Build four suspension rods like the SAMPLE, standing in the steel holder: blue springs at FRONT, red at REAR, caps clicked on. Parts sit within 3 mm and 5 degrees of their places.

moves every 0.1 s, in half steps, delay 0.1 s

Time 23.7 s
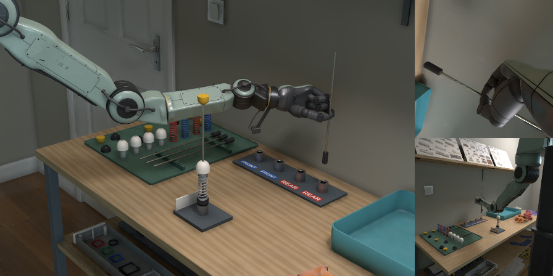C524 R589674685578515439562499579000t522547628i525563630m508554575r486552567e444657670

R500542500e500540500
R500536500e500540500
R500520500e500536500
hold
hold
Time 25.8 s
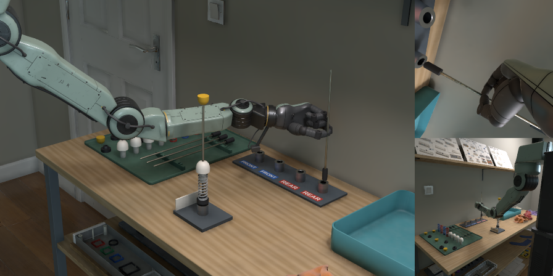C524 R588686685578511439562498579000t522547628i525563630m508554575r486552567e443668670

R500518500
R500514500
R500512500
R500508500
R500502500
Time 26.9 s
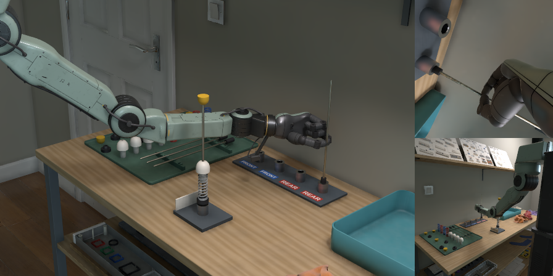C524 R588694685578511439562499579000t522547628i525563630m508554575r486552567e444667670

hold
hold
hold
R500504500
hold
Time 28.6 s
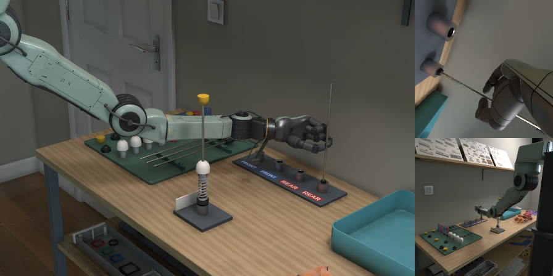C524 R588696685578511439562499579004t522539628i524572630m508553580r486551571e445667671

Rm500500506r501499505
Rr500498505
Rm500500502
Rr500499502
hold
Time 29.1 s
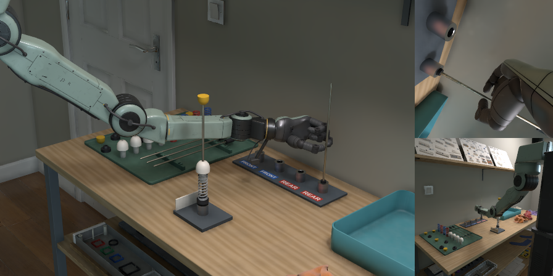C524 R588696685578511439562499579007t522537628i524575630m508552589r486549579e445667671

hold
hold
R490500508
R478500519
R459502533504504501500
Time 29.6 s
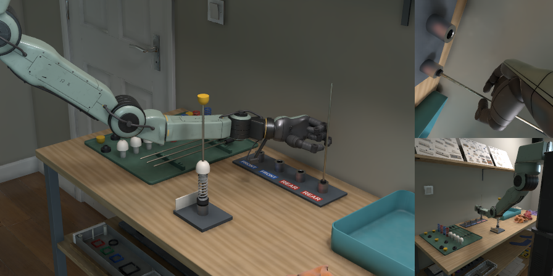C524 R587696686578511439562499579007t522537628i524575630m508552589r487548580e444667671

R444502545509508501500
R443506547516514501500
R450510539522520503500
R457510534527524503500
R459512533527524503500
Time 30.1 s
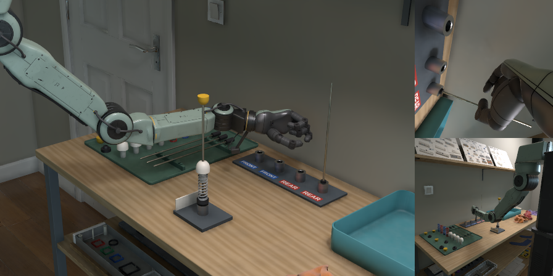C524 R573698697570523432571489570007t522537628i524575630m508552589r487548580e434675676

R459510533527524503500
R459510533527524503500
R460510531528522504500
R460510531528522504500
R460510531527524503500
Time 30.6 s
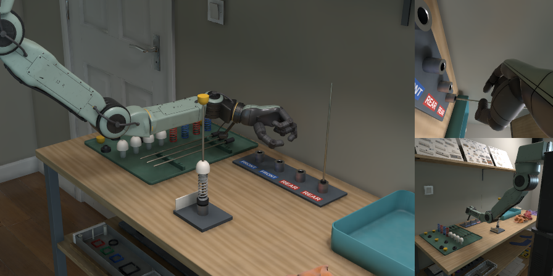C524 R560702705554544428584476548007t522537628i524575630m508552589r487548580e431674684

R461510530527524503500
R461510530526524505500
R460510531527522506500
R460510529528522504500
R460510529527524503500
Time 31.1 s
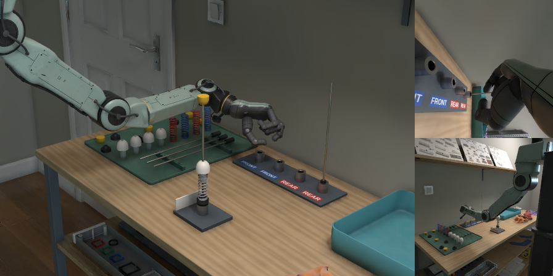C524 R548706714536564433593470521007t522537628i524575630m508552589r487548580e430671691

R461510527526524505500
R461512530527522506500
R461512527528522504500
R461510527527522503500
R460510529526522505500
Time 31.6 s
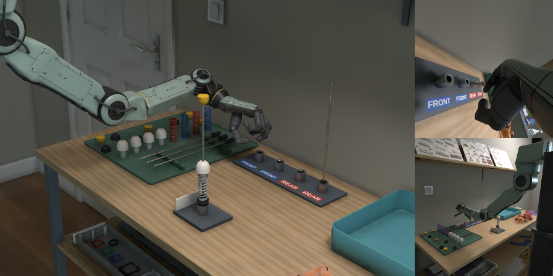C524 R536710722520582446596472493007t522537628i524575630m508552589r487548580e429669696

R461510527527524506500
R461512527528524504500
R459512526527522503500
R459512526526522505500
R459512526527522506500
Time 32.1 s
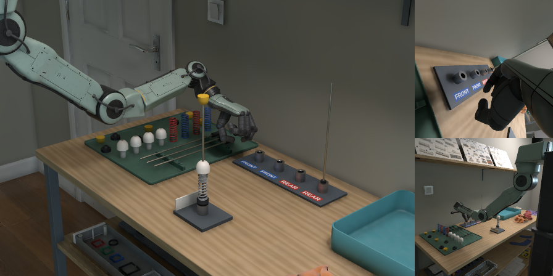C524 R524714730507594467592481466007t522537628i524575630m508552589r487548580e427669698

R459514526527522506500
R458516525527522506500
R459514526528522504500
R459514526527522503500
R458514525526522505500
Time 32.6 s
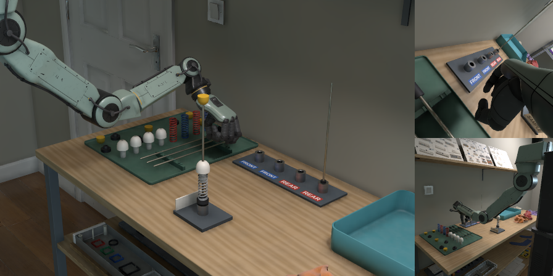C524 R512718738499600493583497444007t522537628i524575630m508552589r487548580e424672698

R459516523527522506500
R459514526528522504500
R458514525526522505500
R461514523526520505500
R465512520522518503500
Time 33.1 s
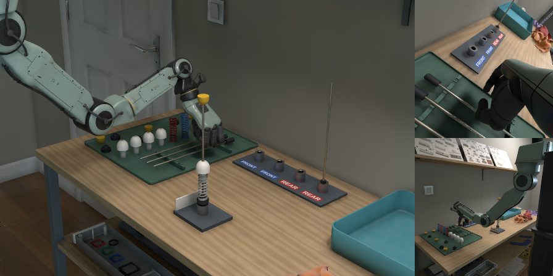C524 R500722746496598519568516429007t522537628i524575630m508552589r487548580e419677695

R477508514515512503500
R486506507509506504500
hold
hold
R500500500500500500500
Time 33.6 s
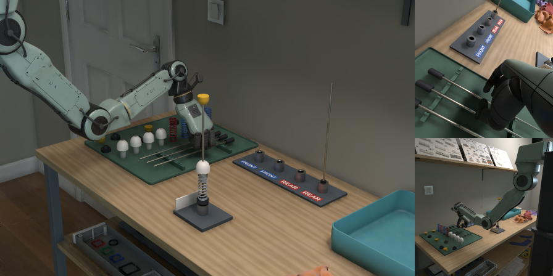C524 R495724750496595530562526426007t522537628i524575630m508552589r487548580e416680693

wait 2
R500506500
R500516500
R500526500
R500532500
R500528500
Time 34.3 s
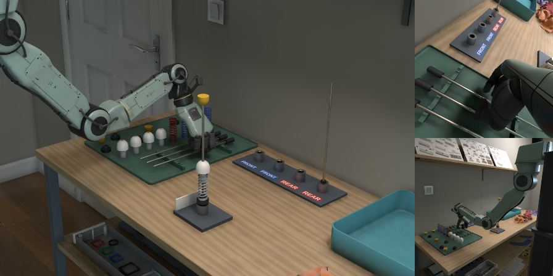C524 R495727750496595529562526426007t522537628i524575630m508552589r487548580e415680693

R501518498
R501508498
hold
hold
Rt500501500i500498500
Rt500504500i500495500
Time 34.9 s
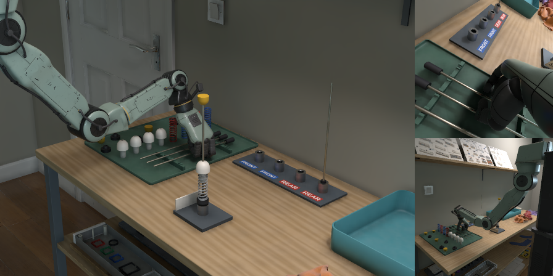C524 R495732749496595530562526426007t522537628i524575630m508552589r487548580e415681692

hold
Rt501504500i501495500
Ri501495500
Rt500502500i500495500
Rt500503500i500495500
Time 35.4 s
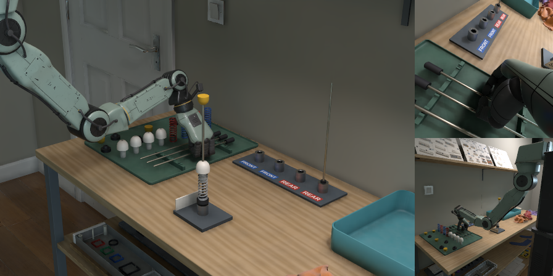C524 R495732749496595530562525426000t523542628i525567631m508552589r487548580e415681692

Rt500504500
Rt500499500i500499499
Rt501506496i502493495m500500499r500500498
Rt502514492i503486491m500500496r500500496
Rt503520489i504482488
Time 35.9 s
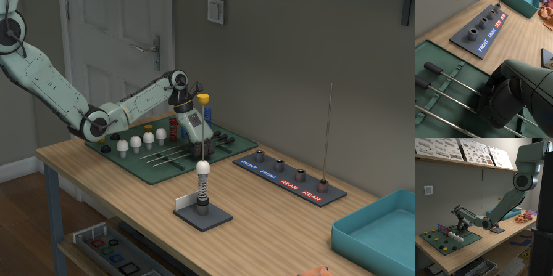C524 R495732749496595530562525426000t523544628i526563629m508552588r487548578e415681692

Rt502518490i503484489m500500496r500500496
R500496500t503519490i504483490m500500496r500500497
R500488500m500500496r500500497
R500474500i504483489m500500496r500501497
R500466500m500500496r500501497
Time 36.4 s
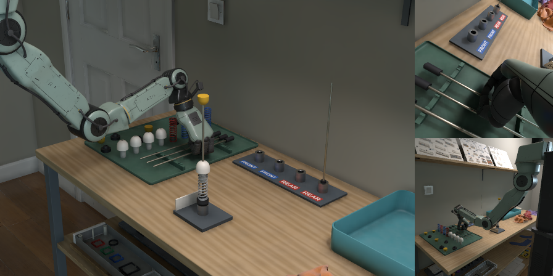C524 R495730749496595529562525426000t522546628i525562630m508552581r487548573e415681692

R500470500
R500482500i504483488m500501497r500501497
R500492500
R500496500
Rm500501499r500502499
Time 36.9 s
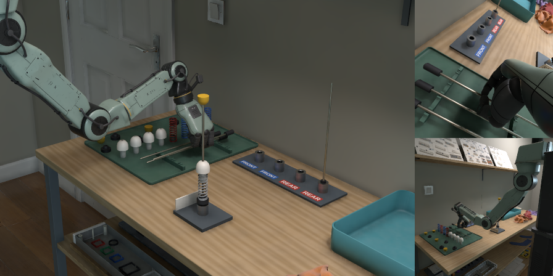C524 R495725749496595529562525426000t522546628i525562630m508553577r487550568e416680693

hold
hold
R506496499497498501500
R513488494493494500500
R522478488487488498500
R531472482479482499500
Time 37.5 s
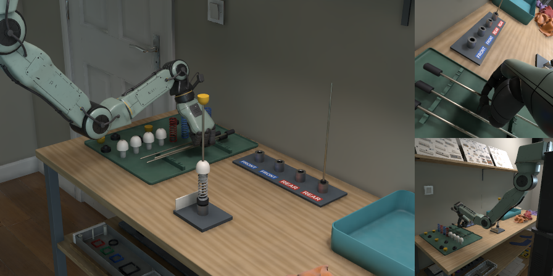C524 R496723749495596527564524427000t522546628i525562630m508554576r487552567e417679694

R539466480473480497500
R542462480472478496500
R542462480473476497500
R543462478472478499500
R543462478471478498500
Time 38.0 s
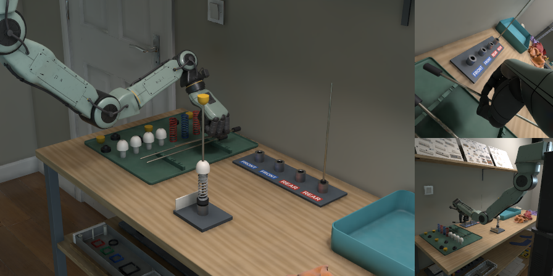C524 R507714743495600502578506438000t522546628i525562630m508554576r487552567e423672698

R543464478472476496500
R543468478472476496500
R541470477472478496500
R540468479473478497500
R540472479473476497500
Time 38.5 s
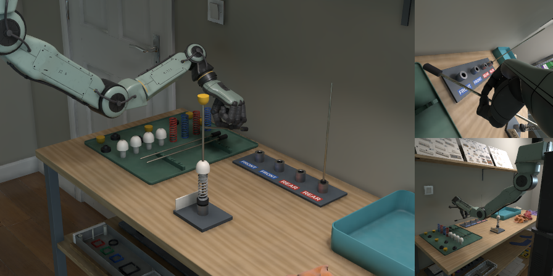C524 R518705736499597476589490455000t522546628i525562630m508554576r487552567e428665701

R540474479472476496500
R541474477472476496500
R541476477473476497500
R540478476473478497500
R540480476472478496500
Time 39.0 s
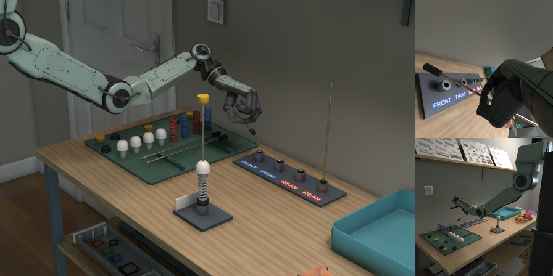C524 R532697728511586450596478483000t522546628i525562630m508554576r487552567e431662701

R540480476472476496500
R540482476473476497500
R538484475473476497500
R538486475472476496500
R540486476472476496500
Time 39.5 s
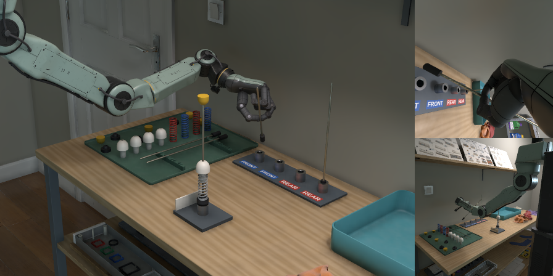C524 R544691721526569433596475511000t522546628i525562630m508554576r487552567e433664698

R541486474473476497500
R539488473473476497500
R539490473473476497500
R540492471472476496500
R539494473472476496500
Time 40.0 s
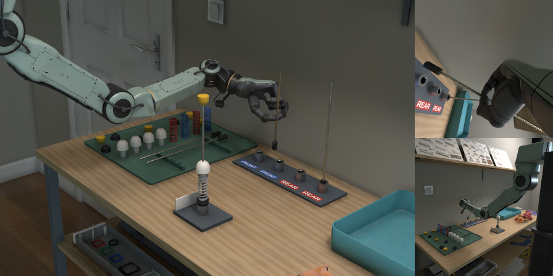C524 R556686713544548425590479539000t522546628i525562630m508554576r487552567e434667692

R537494472472476499500
R539494470472476499500
R539494470473476497500
R536494474476478496500
R532494476478482497500
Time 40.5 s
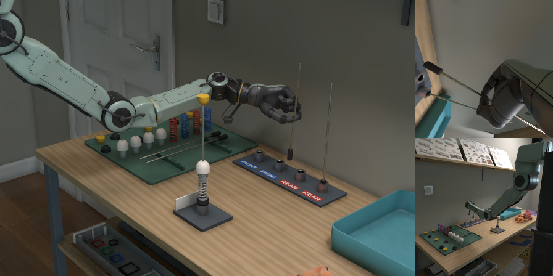C524 R568683706562526426578491562000t522546628i525562630m508554576r487552567e435670685

R524496482484486499500
R514498490491490499500
R506498494496496499500
hold
hold
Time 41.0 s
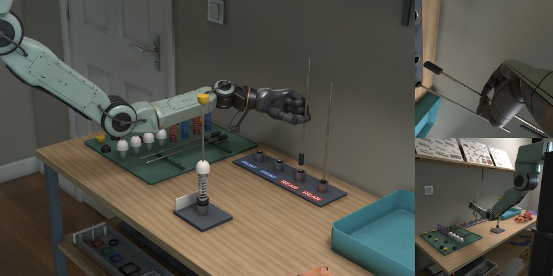C524 R574682702571516431570499571000t522546628i525562630m508554576r487552567e436671681

hold
R497508501498500496500
R496516502494500494500
R495522504494500494500
R498520503496500495500
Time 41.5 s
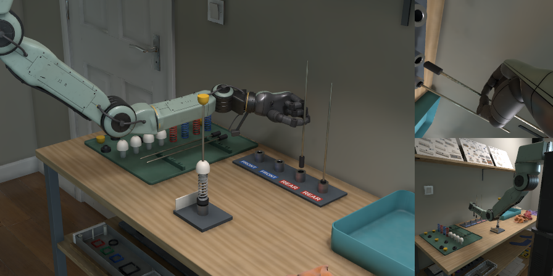C524 R574684702571512430570499571000t522546628i525562630m508554576r487552567e436672681

R497522501498498496500t504519488
R498518499
R498518499500500500500
R500522500
hold
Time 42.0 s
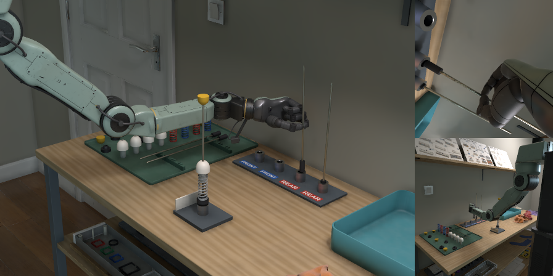C524 R573688702572509431570498572000t522546628i525562630m508554576r487552567e436672681

hold
hold
hold
R501514498
R500506500
R500492500500500500500
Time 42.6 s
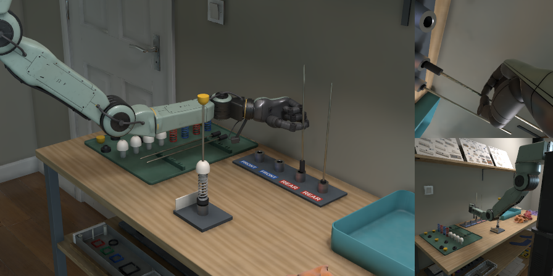C524 R573688703572509431570498572000t521546628i525562631m508554576r487552567e436672681

R500478500
R500470500
R497478501
R497490501
R500498500
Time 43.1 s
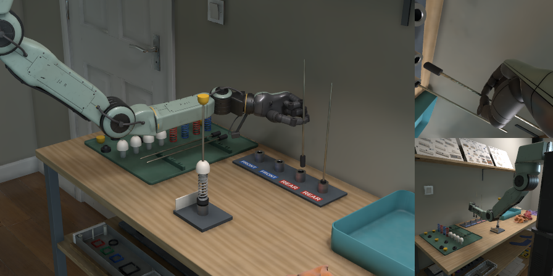C524 R573683703572509431569498572000t522546628i525562630m508554576r487552567e435672681

hold
hold
R499502497502500501500
R502508497501500506500
R503514495503500507500
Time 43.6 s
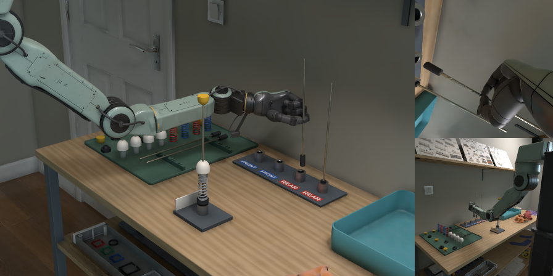C524 R573683703572509431570498572000t522546628i525562630m508554576r487552567e435672681

R502516497503500507500
R501518498
R500516500
R500516500
R502514501
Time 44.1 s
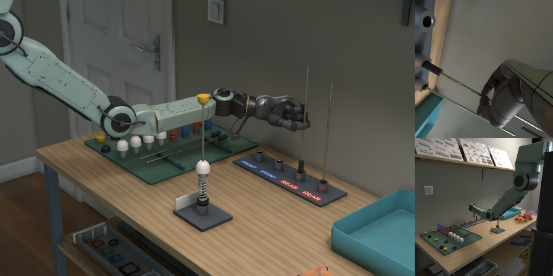C524 R574688702571514431570500572000t522546628i525562630m508554576r487552567e436672680

R500508500t506519488i504484489
hold
hold
hold
R500512500
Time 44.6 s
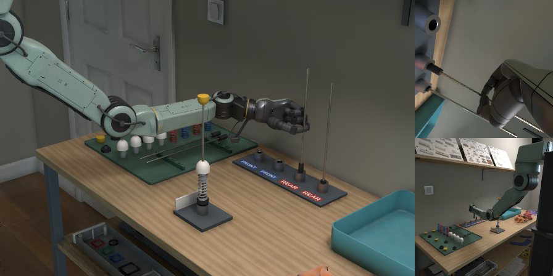C524 R574690702571514431570500572000t522546628i525562630m508554576r487552567e436672680

R500522500
R500524500
R501518503
R499510502
hold
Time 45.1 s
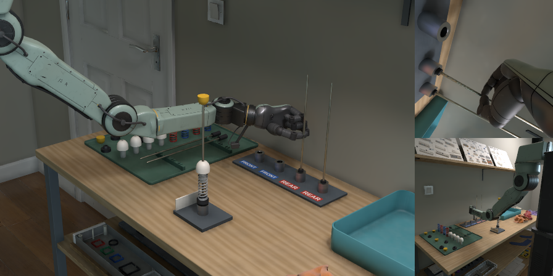C524 R574695702571513431570500572000t522546628i525562630m508554576r487552567e437671681

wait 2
Rt504515491i503487492
R500500500t502505497i501495497
Rt500499500i500501500
hold
Rt500499500i500501500
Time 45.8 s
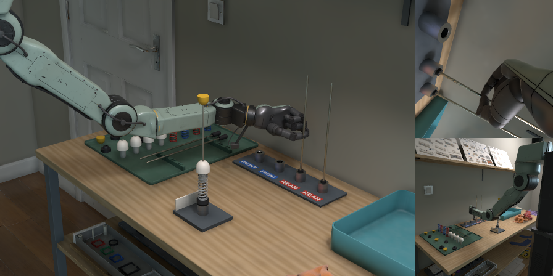C524 R574695702571514431570500572000t522545628i525563631m508554576r487552567e437671681

Rt500499500i500501500
Rt500497500i499503500
Rt500493500i499509500m500499504r500498503
Rt500492500i498511500m500499507r500497507
Rt500495500i499508500m500500507r500497508
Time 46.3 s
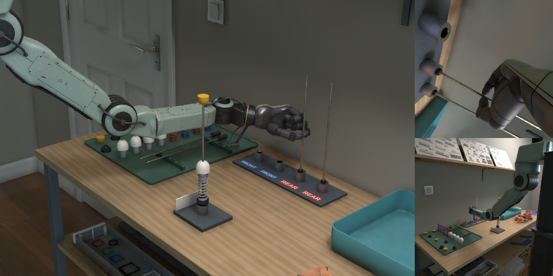C524 R574695702571514431570500572003t522540628i524570630m508553578r487551569e437671681

Rt501499500m500500507r500499507
Rm500499506r500500505
Rm499499505r500500503
hold
Rr500500501
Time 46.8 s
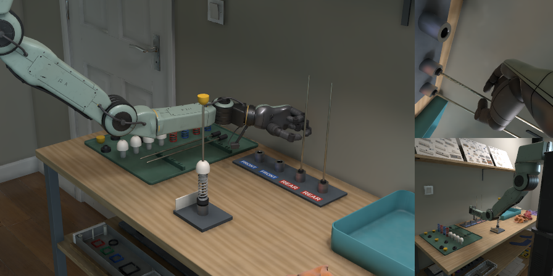C524 R574695702571514431570500572008t523537628i524576631m508552589r487549579e437671681

hold
hold
R492500509
R480500520
R462502537504504501500
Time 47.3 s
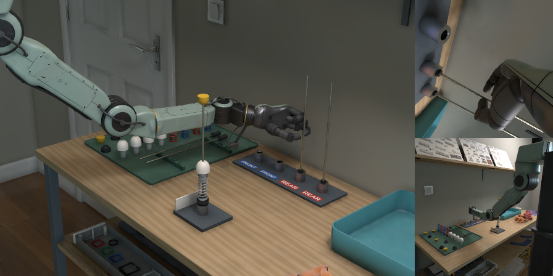C524 R573695703571514431570500572008t523537628i524576631m507552589r487549580e436671681

R448504547510510499500
R448508547519514500500
R454510537525520502500
R460510531528524501500
R463510528528524501500
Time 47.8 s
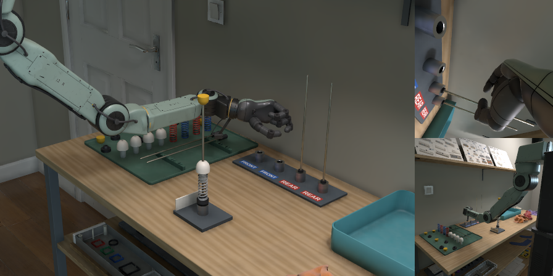C524 R559698714562526426578490562008t523537628i524576631m507552589r487549580e430673687

R461512527527524503500
R461512527527524503500
R464510526529524502500
R464512526529524502500
R464510526527522503500
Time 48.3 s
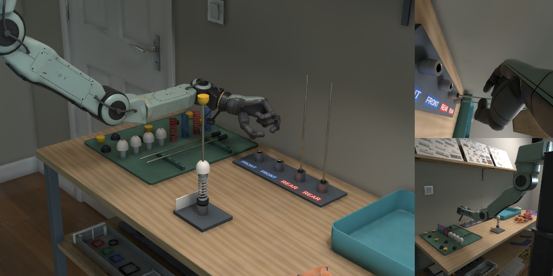C524 R548702721544548424590478538008t523537628i524576631m507552589r487549580e429669695

R462510525527522503500
R462512525529524502500
R462512525529524502500
R461512523528524504500
R461512523528522504500
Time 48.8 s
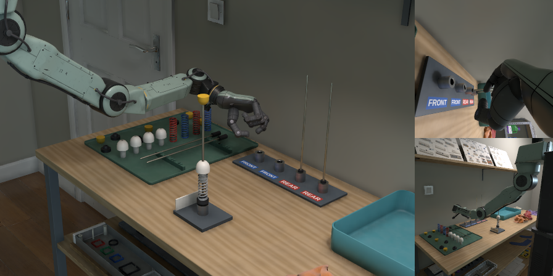C524 R536706728527569433596473511008t523537628i524576631m507552589r487549580e429665701

R463510524527522503500
R461512523527524503500
R460512524529524502500
R461512523529522502500
R462514521527522503500
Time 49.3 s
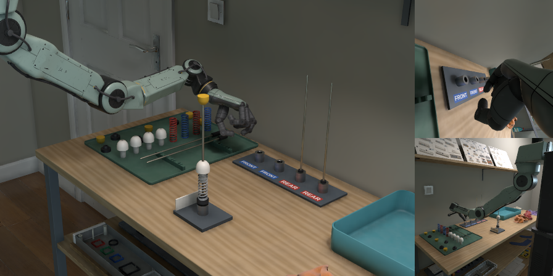C524 R524711736512586451596477482008t523537628i524576631m507552589r487549580e427664704

R462514521527524503500
R461514523528524504500
R461514523528522504500
R460514521527522503500
R460514521527522503500
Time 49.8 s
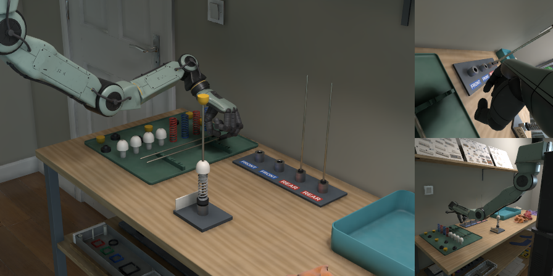C524 R513715743501597474589488457008t523537628i524576631m507552589r487549580e425666704

R460514521529524502500
R461516520528524504500
R461516520528522504500
R459516519528522504500
R458516520527522503500
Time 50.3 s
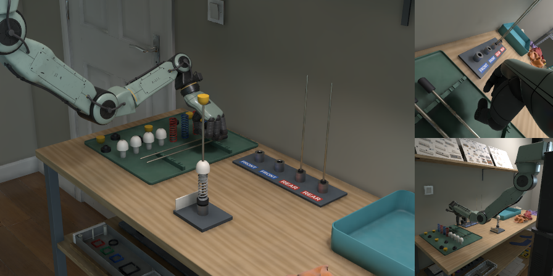C524 R501720750495600502578505437008t523537628i524576631m507552589r487549580e420671702

R460516521527522503500
R462516518527520503500
R466514516522518503500
R476508511516514501500
R486506507511508502500
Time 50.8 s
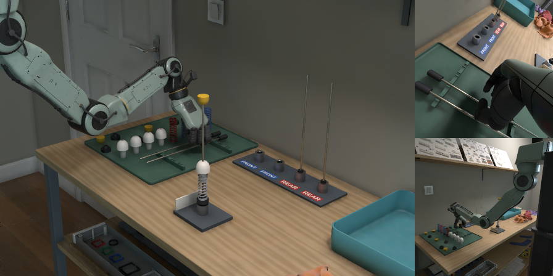C524 R491724755496597525565522427008t523537628i524576631m507552589r487549580e414678697

hold
hold
R502500501500500500500
R500500500
hold
R500506500
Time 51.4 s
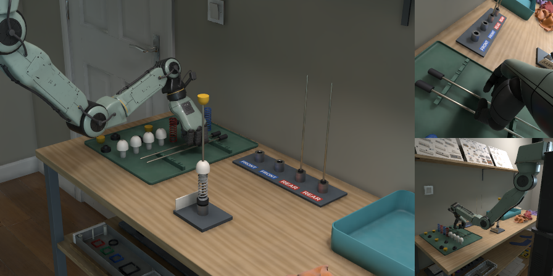C524 R489724757496595530562526426008t523537628i524576631m507552589r487549580e413679696

R500514500
R500524500
R500530500
R500526500
R500518500
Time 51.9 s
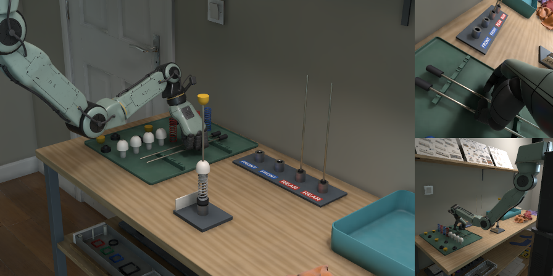C524 R489729757496595530562526426008t523537628i524576631m507552589r487549580e413680696

R500508500
hold
hold
Rt499503501i500496500
Rt500504501i501495500
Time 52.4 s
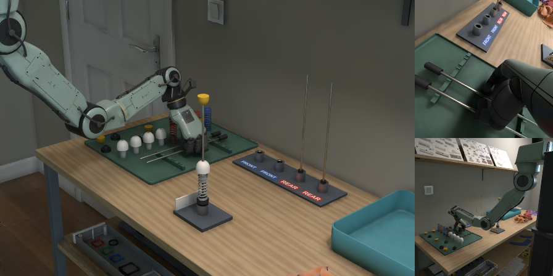C524 R489732757496595530562526426007t523537628i524576631m507552589r487549580e413680696

Ri501495500
Rt500503500i501495500
Rt500503500i500495500
Rt500503500i500495500
Rt500504500i500495500
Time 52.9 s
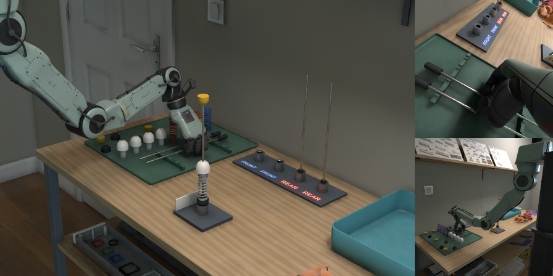C524 R489732757496595530562526426000t522543629i525568631m507552589r487549580e413680696

Rt500504500i501495500
Rt500500499i500499499
R500502500t501507495i502492495m500500499r500500498
R500502500t502515491i503486490m501500496r500500496
Rt503520488i504482487
